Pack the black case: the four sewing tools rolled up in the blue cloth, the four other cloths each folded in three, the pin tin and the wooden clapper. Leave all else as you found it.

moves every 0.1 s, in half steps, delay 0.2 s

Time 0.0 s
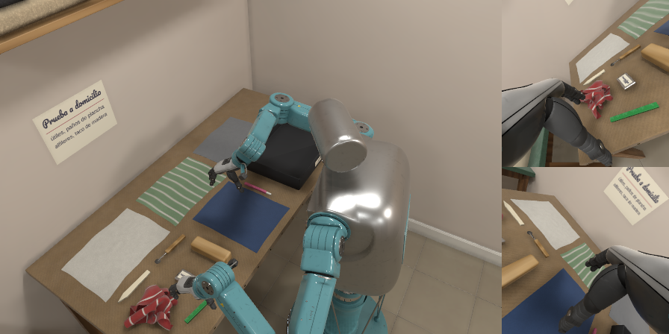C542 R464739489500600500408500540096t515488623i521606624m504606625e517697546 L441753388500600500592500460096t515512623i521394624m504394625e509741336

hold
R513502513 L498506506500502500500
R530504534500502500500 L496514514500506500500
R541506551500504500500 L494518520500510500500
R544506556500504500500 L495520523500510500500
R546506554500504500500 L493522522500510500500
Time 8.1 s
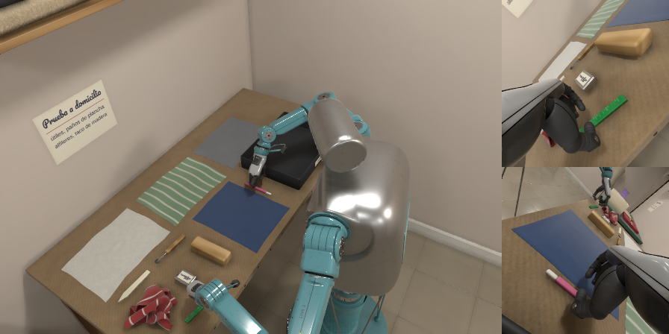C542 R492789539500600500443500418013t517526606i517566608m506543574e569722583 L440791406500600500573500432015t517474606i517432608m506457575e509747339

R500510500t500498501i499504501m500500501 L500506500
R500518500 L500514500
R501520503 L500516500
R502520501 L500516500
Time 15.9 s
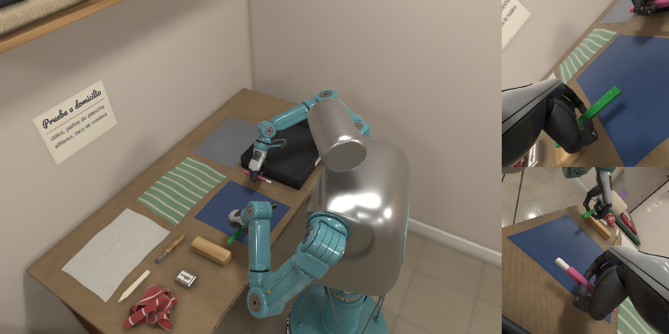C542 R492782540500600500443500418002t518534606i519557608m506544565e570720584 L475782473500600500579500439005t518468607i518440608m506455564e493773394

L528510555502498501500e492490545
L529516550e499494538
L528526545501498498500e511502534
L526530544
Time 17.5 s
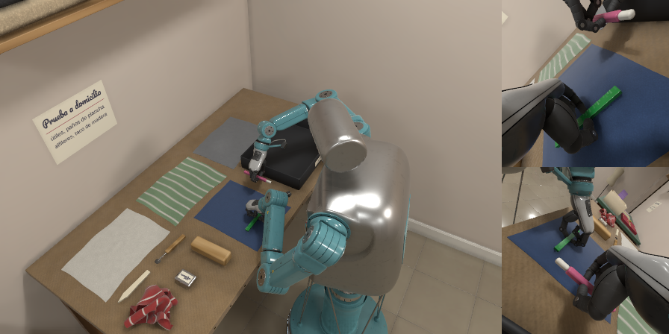C542 R492782540500600500443500418002t518534606i519557608m506544565e570720584 L489799498500600500581500442005t518468607i518440608m506455564e500775415

hold
Lt500499500i500502499
Lt499500500i500501500
Lt500501500i500499500
Lt500502500i500498500
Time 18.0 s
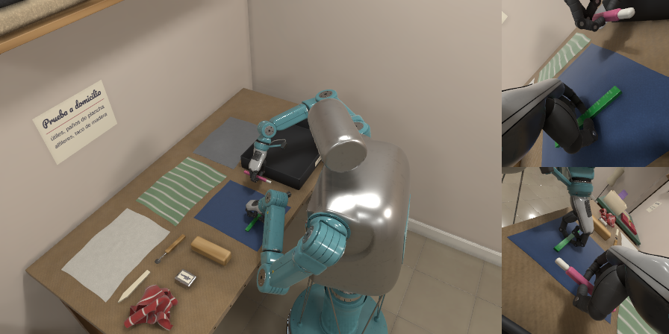C542 R492782540500600500443500418002t518534606i519557608m506544565e570720584 L489799498500600500581500442005t518468607i518440608m506455564e500775414

Lt501503500i500497499
Lt500503500i500497500
L500502500t500503500i499495500m500501504
Lm500500506
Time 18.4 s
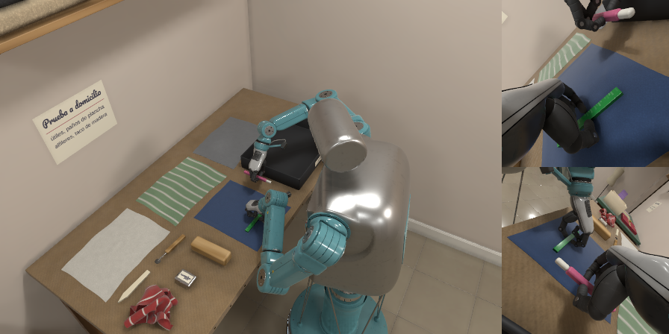C542 R492782540500600500443500418002t518534606i519557608m506544565e570720584 L489799498500600500581500442009t518471607i518438608m506455564e500775414

Lm500501507
Lm500500505
Lm500500504
hold
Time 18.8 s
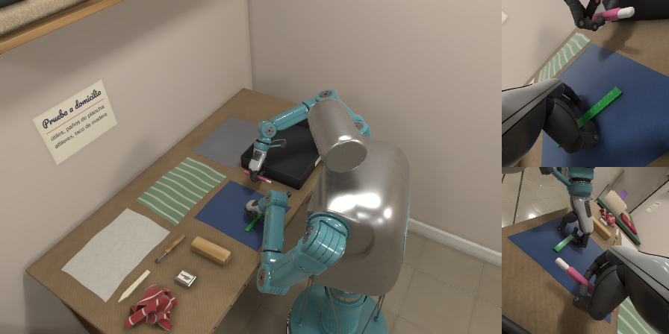C542 R492782540500600500443500418002t518534606i519557608m506544565e570720584 L489799498500600500581500442013t518473607i517433608m506457571e500775414

hold
L500488500t499501500i500499500
L501476498t499502500i500498500
L500468500i500498500
L500464500t500502500i500498500
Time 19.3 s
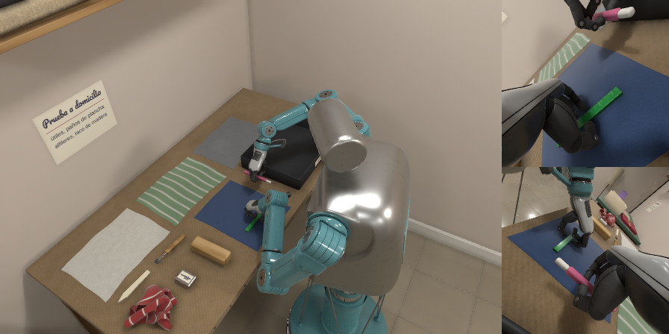C542 R492782540500600500443500418002t518534606i519557608m506544565e570720584 L489798498500600500581500442014t518473607i517433608m506456574e500775415

L500464500t500503500i500498500
L498466499e486488514
L489468495
L479472488
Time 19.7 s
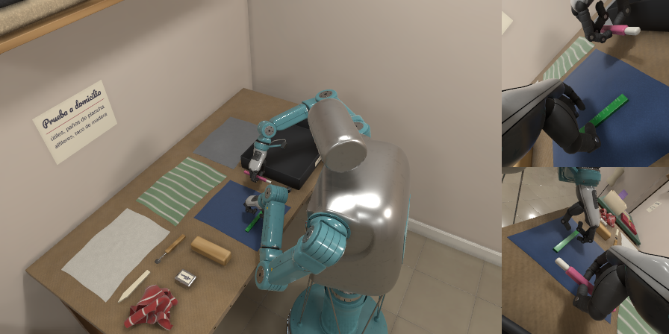C542 R492782540500600500443500418002t518534606i519557608m506544565e570720584 L489791498500600500581500442017t517476607i517430608m506456574e499774417

L462472477
L447472467
L432472457e454478460
L424476452e443468448
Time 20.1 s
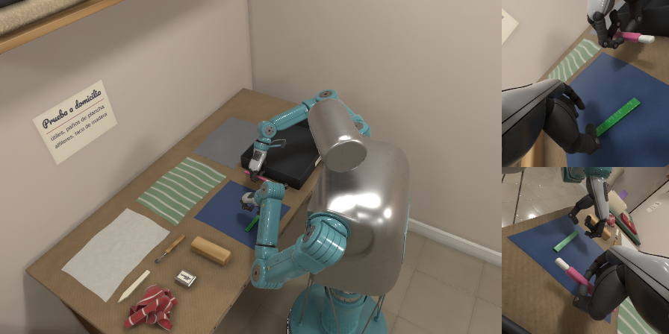C542 R492782540500600500443500418002t518534606i519557608m506544565e570720584 L484785495500600500581500442019t517477607i517430608m506456574e495772417

L416478449e451468444
L414482448e464476445
L417486447e474480449
L421492450e478480450
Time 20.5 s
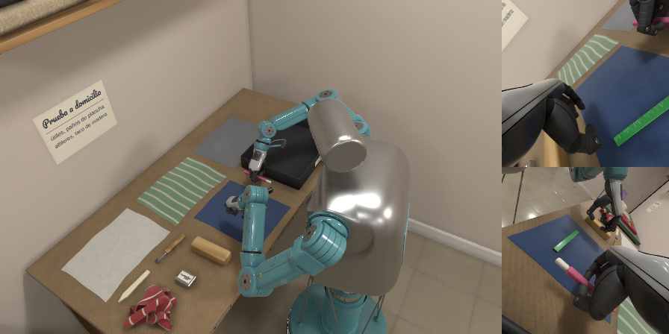C542 R492782540500600500443500418002t518534606i519557608m506544565e570720584 L468780486500600500581500441019t517477607i517430608m506456574e485766407

L423496454
L424498455
L421500452
L416502449e492486466
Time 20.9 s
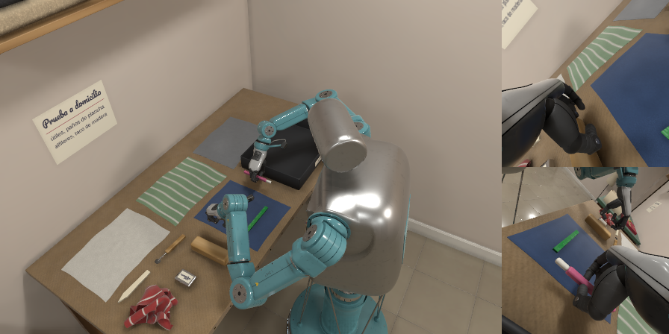C542 R492782540500600500443500418002t518534606i519557608m506544565e570720584 L451778475500600500581500441019t517477607i517430608m506456574e480762396

L413502447e493488471
L413502447
L411500446
L409500445
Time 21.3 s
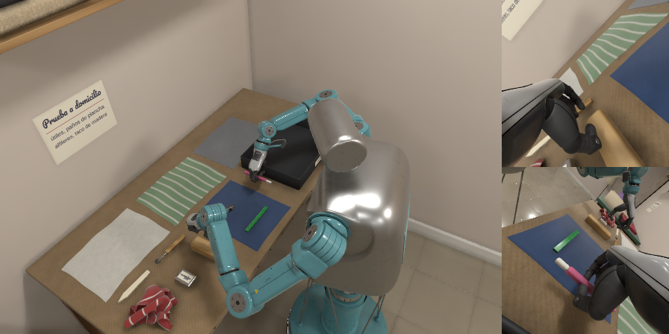C542 R492782540500600500443500418002t518534606i519557608m506544565e570720584 L434778465500600500581500441019t517477607i517430608m506456574e478759389

L411502446
L413504447
L416502449
L419502451
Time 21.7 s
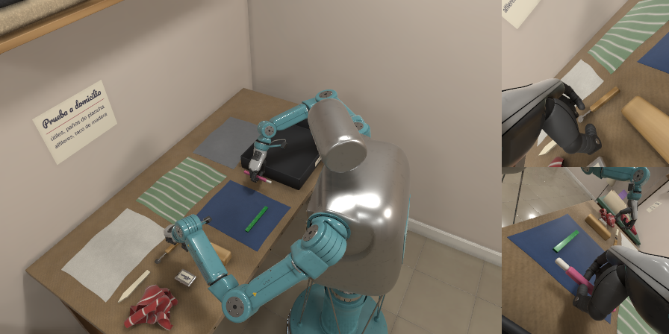C542 R492782540500600500443500418002t518534606i519557608m506544565e570720584 L415778454500600500581500441019t517477607i517430608m506456574e475754384

L426504453499500502500
L431504456
L439504462
L447504465
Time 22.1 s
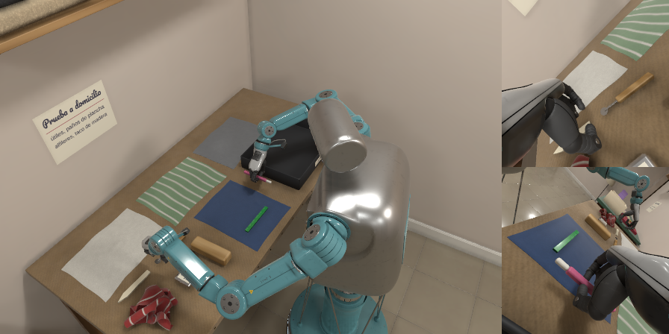C542 R492782540500600500443500418002t518534606i519557608m506544565e570720584 L397779443500600500581500441019t517477607i517430608m506456574e471748385

L457504471
L466504475
L473510480
L479518481
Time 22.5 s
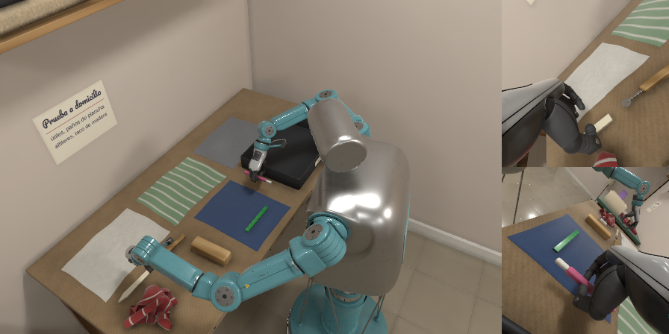C542 R492782540500600500443500418002t518534606i519557608m506544565e570720584 L386780436500600500581500441019t517477607i517430608m506456574e467743388

L484528485
L484534487
L486536488
L488536489
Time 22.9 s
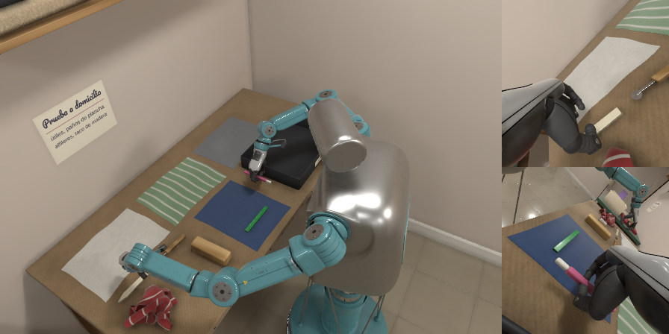C542 R492782540500600500443500418002t518534606i519557608m506544565e570720584 L381783432500600500581500441019t517477607i517430608m506456574e466741391

L489532491
L493524493
L498514496
hold
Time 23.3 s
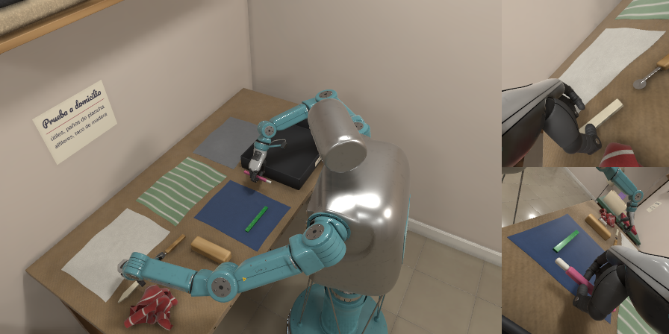C542 R492782540500600500443500418002t518534606i519557608m506544565e570720584 L378791430500600500581500441019t517477607i517430608m506456574e465740394

L500502500500502500500
L500500500
hold
L500500500
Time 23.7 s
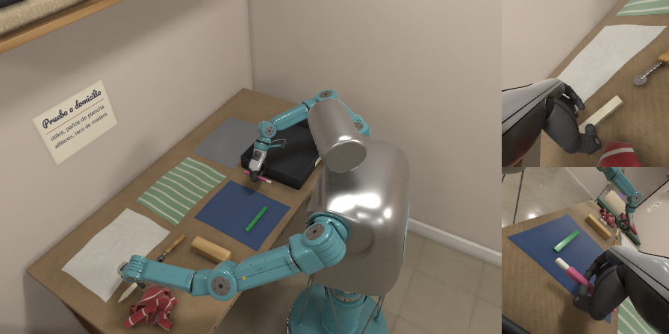C542 R492782540500600500443500418002t518534606i519557608m506544565e570720584 L378793429500600500581500441019t517477607i517430608m506456574e465740395

L500508500
L500514500
L499520502
L497522501
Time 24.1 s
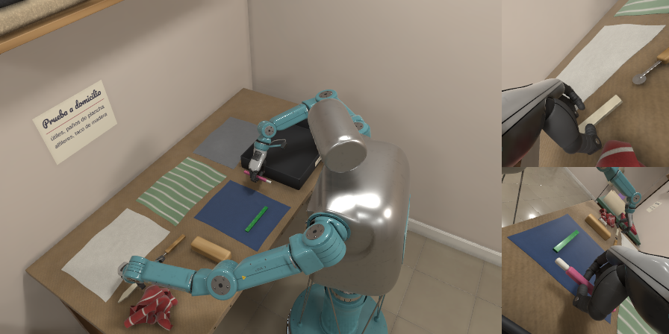C542 R492782540500600500443500418002t518534606i519557608m506544565e570720584 L378794429500600500580500441019t517477607i517430608m506456574e465740395

L497522501
L497522501
L499518502
L500512500
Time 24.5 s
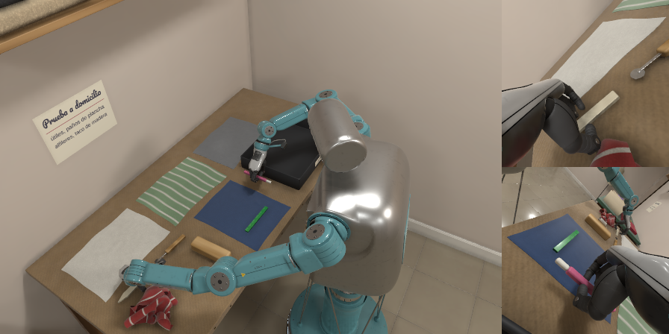C542 R492782540500600500443500418002t518534606i519557608m506544565e570720584 L377798429500600500580500441019t517477607i517430608m506456574e464739398

hold
L500502500
Lt500497500i500503500
Lt500494499i500505500
Li500505500
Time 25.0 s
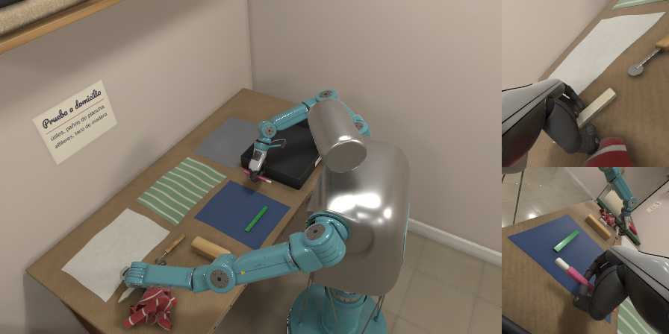C542 R492782540500600500443500418002t518534606i519557608m506544565e570720584 L377800429500600500580500441019t517477607i517430608m506456574e464738400

Li500505500
Li501505500
Lt501499500i501505500
Lt501498500i501505500
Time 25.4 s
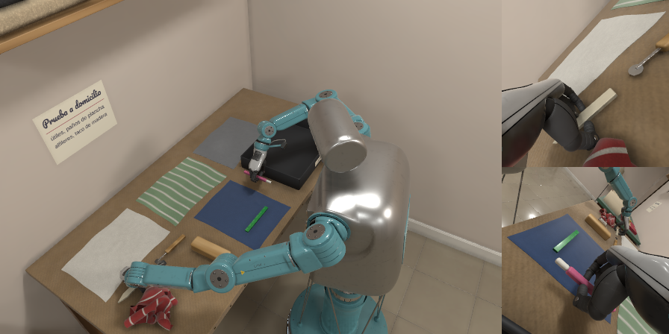C542 R492782540500600500443500418002t518534606i519557608m506544565e570720584 L377800429500600500580500441011t517472606i517435608m506456574e464738400

Lt500501500i500501500
Lt500499499i500502498m500500499
Lt500497499m500500497
Lt500496499i500504499
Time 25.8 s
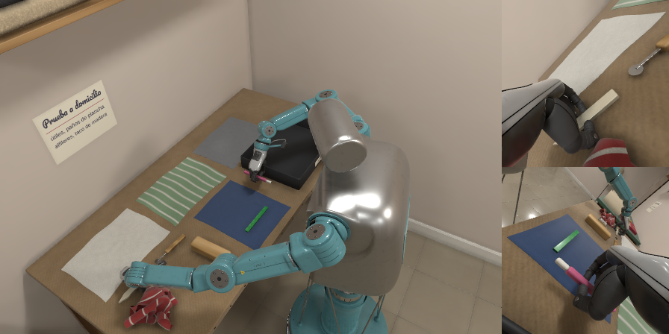C542 R492782540500600500443500418002t518534606i519557608m506544565e570720584 L377800429500600500580500441009t518472606i518439608m506456574e464738400

Lm500500497
Lm500500497
Li501504498m500500497
Lm500500497
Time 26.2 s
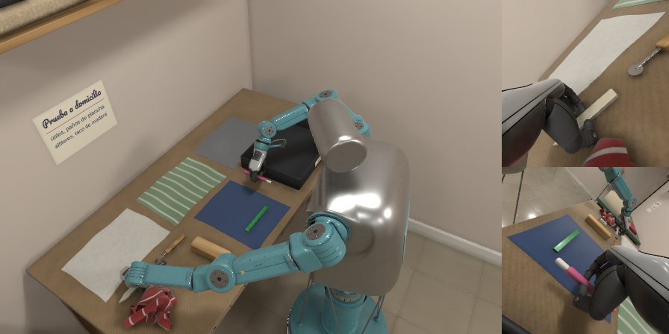C542 R492782540500600500443500418002t518534606i519557608m506544565e570720584 L377800429500600500580500441007t518470606i518439608m506456570e464738400

hold
Lm500500497
hold
hold
L500496500
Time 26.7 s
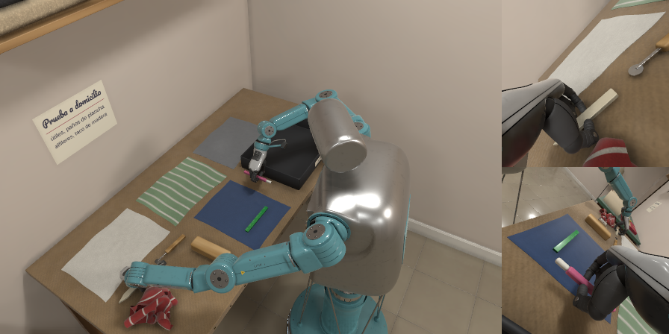C542 R492782540500600500443500418002t518534606i519557608m506544565e570720584 L377800429500600500580500441007t518469607i518438608m506456566e464738400

L500492500
L500488500
L500486500
L500482500
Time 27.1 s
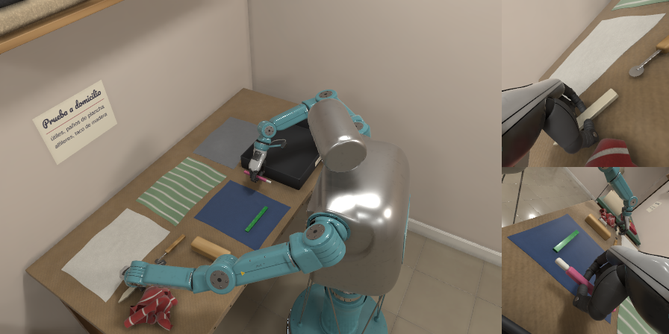C542 R492782540500600500443500418002t518534606i519557608m506544565e570720584 L377799429500600500580500441007t518469606i518438608m506456565e464738399

L500482500
L503480499
L502478501
L503472502
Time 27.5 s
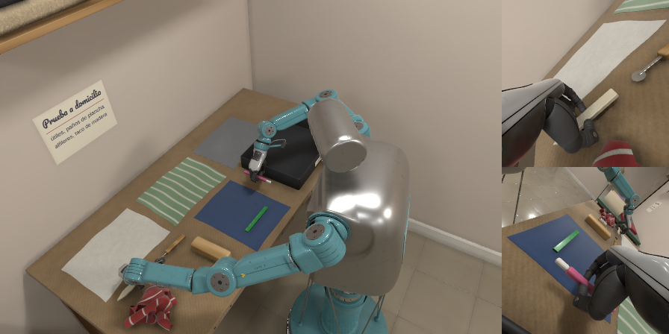C542 R492782540500600500443500418002t518534606i519557608m506544565e570720584 L377796429500600500580500441007t518469606i518438608m506456565e464739397

L507464504
L513458509
L518456509
L518462509
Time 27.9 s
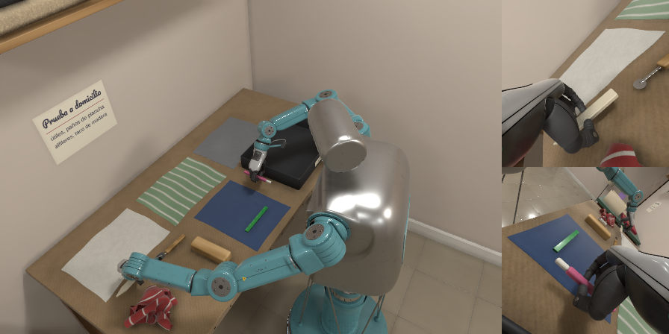C542 R492782540500600500443500418002t518534606i519557608m506544565e570720584 L379789430500600500580500441007t518469606i518438608m506456565e465740394

L513470509
L508484506
hold
L500500500
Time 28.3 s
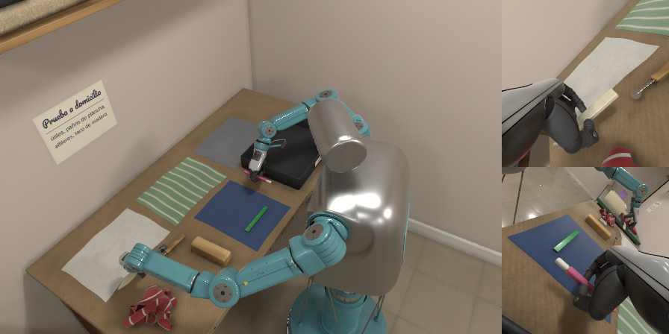C542 R492782540500600500443500418002t518534606i519557608m506544565e570720584 L382781432500600500580500441007t518469606i518438608m506456565e466741390

hold
L503498502
L518500512
L538500523e515520477
L554500531
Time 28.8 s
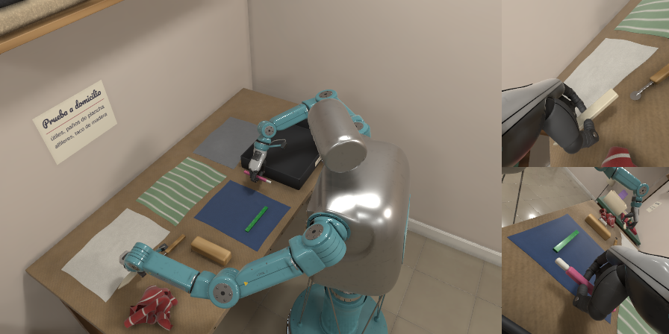C542 R492782540500600500443500418002t518534606i519557608m506544565e570720584 L382781432500600500580500441007t518469606i518438608m506456565e466741390

L562498536
L569500541
L574498544
L582498547501498498500
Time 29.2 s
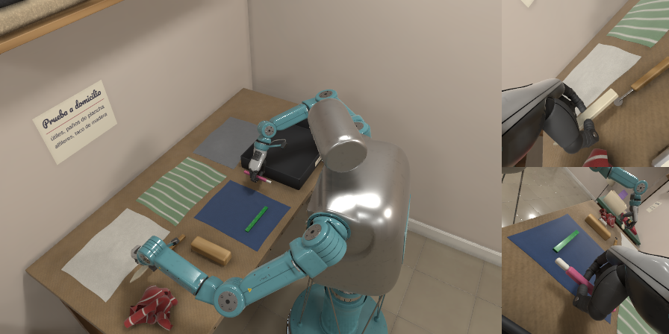C542 R492782540500600500443500418002t518534606i519557608m506544565e570720584 L392781438500600500580500441007t518469606i518438608m506456565e470747384

L585498549
L588500551
L592500554
L593500555
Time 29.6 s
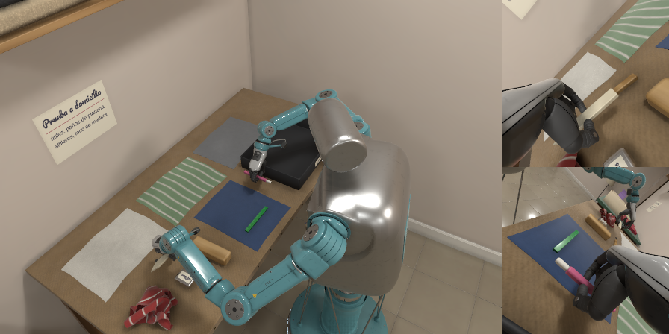C542 R492782540500600500443500418002t518534606i519557608m506544565e570720584 L409781448499600500581501442007t518469606i518438608m506456565e475753382

L591498555
L589498557
L589498557
L588500556
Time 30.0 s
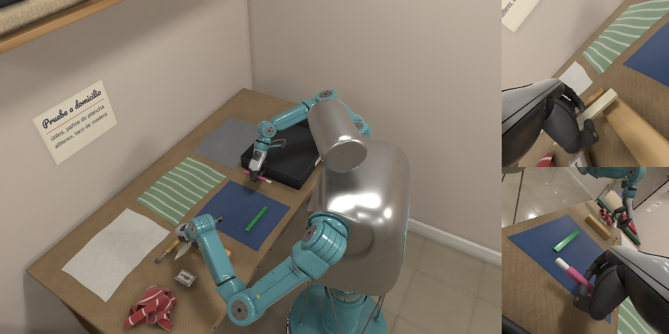C542 R492782540500600500443500418002t518534606i519557608m506544565e570720584 L429780459500600500581501442007t518469606i518438608m506456565e479759384

L584500554
L578500552
L574498551
L568498550
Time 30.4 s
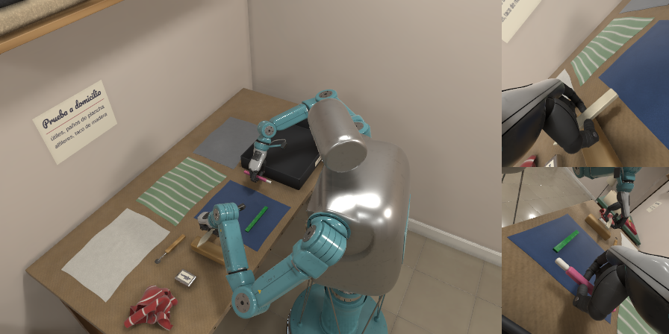C542 R492782540500600500443500418002t518534606i519557608m506544565e570720584 L448780471500600500581500442007t518469606i518438608m506456565e483764392

L562500548
L556504546498500499500e508506549
L554510548497500498500t499499499i501505498m500499499e507502548
L553516550498500496500e500494543
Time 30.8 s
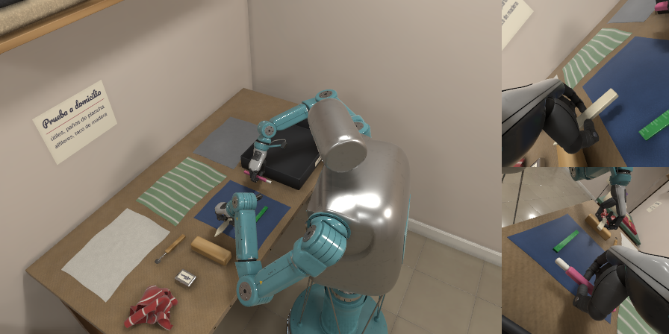C542 R492782540500600500443500418002t518534606i519557608m506544565e570720584 L462780481500600500581500442007t518469606i518438608m506456565e486767403

L552522551497500493500e492484541
L549528549496500492500e492484541
L546530547496500492500e506494542
L541532539497500493500
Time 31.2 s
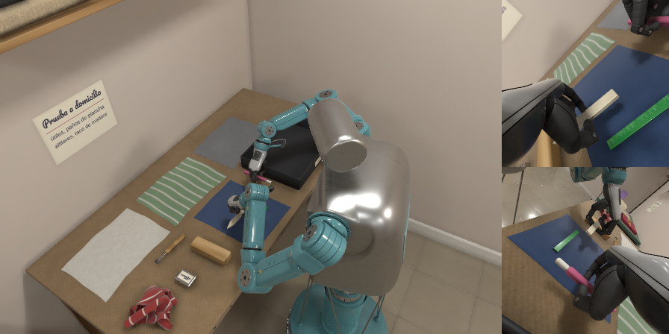C542 R492782540500600500443500418002t518534606i519557608m506544565e570720584 L474783491503600498581497442008t517470606i518438608m506455564e486766412

L536532533496500495500
L527530525498500496500
L515524517499500497500
L507522507
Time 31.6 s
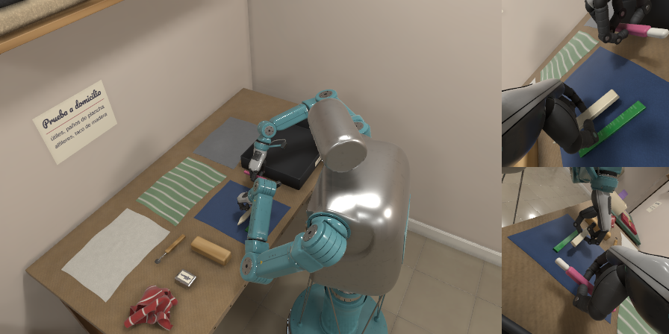C542 R492782540500600500443500418002t518534606i519557608m506544565e570720584 L483790500507600495581491442008t517470606i518438608m506455564e489766420

L504520501
L501518498
L500516500
L500512500
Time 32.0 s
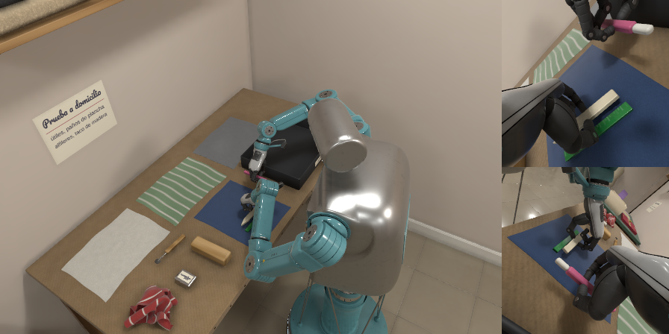C542 R492782540500600500443500418002t518534606i519557608m506544565e570720584 L485795502508599494581490442008t517470606i518438608m506455564e491767421

L501510498
hold
L500502500
hold
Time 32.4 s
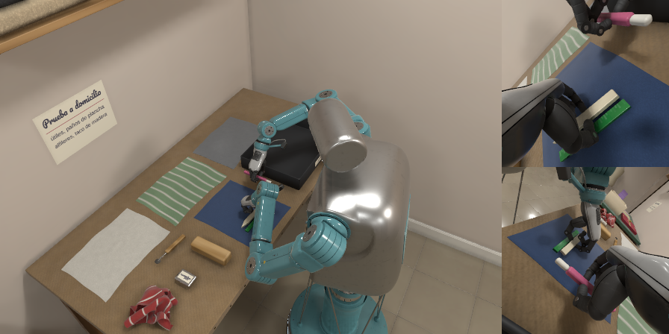C542 R492782540500600500443500418002t518534606i519557608m506544565e570720584 L485798502508599494581490442008t517470606i518438608m506455564e492768420

hold
Li500502499
Lt501500500i500501500
Lt500501500i500499500
Lt500502500i500498500
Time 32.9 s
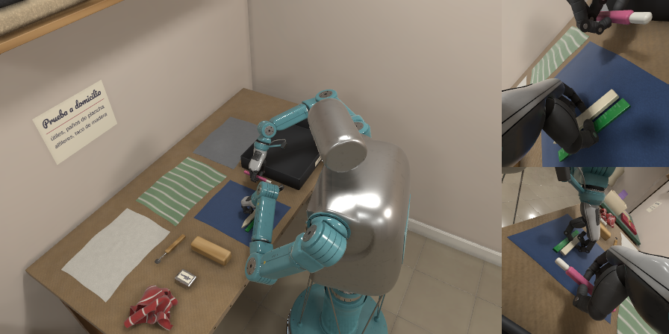C542 R492782540500600500443500418002t518534606i519557608m506544565e570720584 L485798502508599494581490442008t517469606i518438608m506455564e492768420

Lt499503500i500498500
Lt499503500i500497500
Lt499503500i499495499m500501504
Lt500502500i499496499m500501507
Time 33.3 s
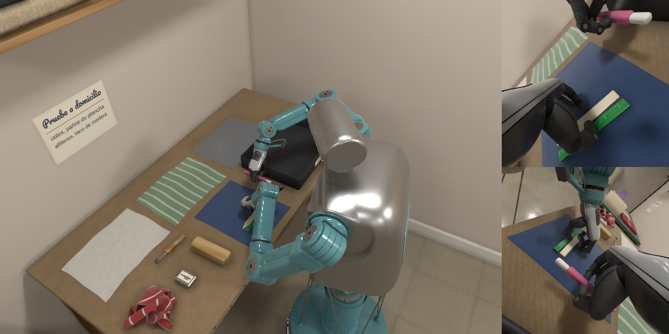C542 R492782540500600500443500418002t518534606i519557608m506544565e570720584 L485798502508599494581490442012t517472607i518436609m506455564e492768420

Li499498499m500501507
Lm500500505
Lm500500503
Lm500500502
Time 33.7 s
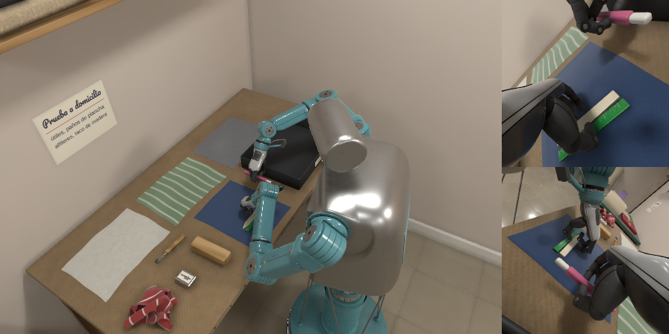C542 R492782540500600500443500418002t518534606i519557608m506544565e570720584 L485798502508599494581490442015t517475607i517432608m506457571e492768420

hold
Lm500500501
hold
R500500500500502500500 L500496500
R500500500500506500500 L500486500
R500500500500512500500 L500476500t500501500i500499500
R500500500500516500500 L500470500
